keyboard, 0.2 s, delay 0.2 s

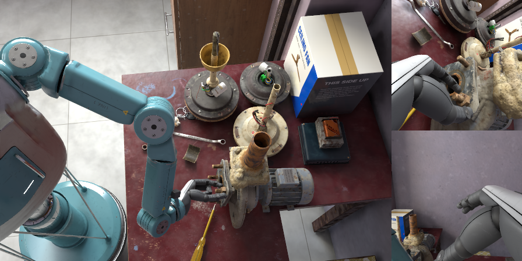R -272 700 -6, 40 60 69, 90 -40 -17, 96, tips 15 -12 123, 21 106 124, 4 106 125. L 72 1108 314, 99 15 6, 14 -61 -78, 19, tips 15 -23 125, 15 -71 126, 7 -43 73. Camera 1256, 0 91 41, 100 0 0

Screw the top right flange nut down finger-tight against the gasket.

L> k20 q3 l1 x1
